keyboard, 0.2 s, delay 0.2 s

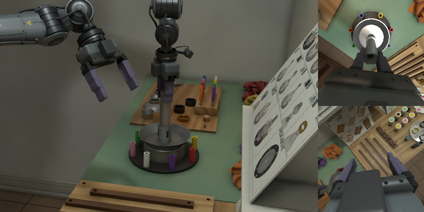R -91 364 951, 49 77 -42, -65 0 -76, 94. L 32 502 1258, 0 100 0, 41 0 -91, 36. Camera 1561, 1 39 92, 100 -2 0

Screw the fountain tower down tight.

L> e15 x11
